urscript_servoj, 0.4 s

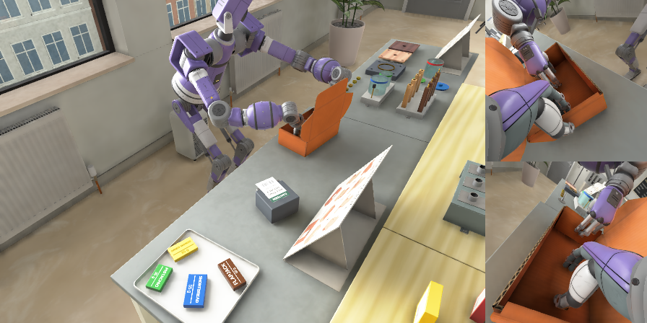R joints 90 23 -60 75 79 -65 -39, 580 -12 17, 1 0 -100, 23 97 1, 59, tips 15 11 124, 24 85 125, 6 85 125, -10 40 64. L joints 96 27 -51 63 81 -90 -69, 598 156 55, 3 19 -98, 9 98 20, 12, tips 15 -31 124, 24 -58 125, 6 -58 125, -10 -40 62. Torso joints 324. Base. Camera 1231 -1148 925, -53 58 -62, 76 65 -3
servoj([1.5779, 0.4058, -1.0546, 1.3085, 1.3795, -1.1286, -0.6770]) # right
rq_move(99) # right
set_thumb([0.015, 0.011, 0.124]) # right
set_index([0.024, 0.085, 0.125]) # right
set_middle([0.006, 0.085, 0.125]) # right
set_ring([-0.010, 0.040, 0.064]) # right
servoj([1.6762, 0.4755, -0.8928, 1.0963, 1.4088, -1.5733, -1.2003]) # left
rq_move(222) # left
set_thumb([0.015, -0.031, 0.124]) # left
set_index([0.024, -0.058, 0.125]) # left
set_middle([0.006, -0.058, 0.125]) # left
set_ring([-0.010, -0.040, 0.062]) # left
set_torso([0.324])
set_base([0.000, 0.000, 0.0000])

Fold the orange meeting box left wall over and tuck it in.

servoj([1.5680, 0.4022, -1.0583, 1.2909, 1.3804, -1.1236, -0.6912]) # right
rq_move(89) # right
set_thumb([0.015, 0.008, 0.124]) # right
set_index([0.024, 0.086, 0.125]) # right
set_middle([0.006, 0.086, 0.125]) # right
set_ring([-0.010, 0.040, 0.065]) # right
servoj([1.6879, 0.4567, -0.9363, 1.0960, 1.3464, -1.5768, -1.1687]) # left
rq_move(255) # left
set_thumb([0.016, -0.040, 0.122]) # left
set_index([0.023, -0.054, 0.124]) # left
set_middle([0.006, -0.055, 0.124]) # left
set_ring([-0.010, -0.040, 0.059]) # left
set_base([0.000, 0.000, -0.0001])
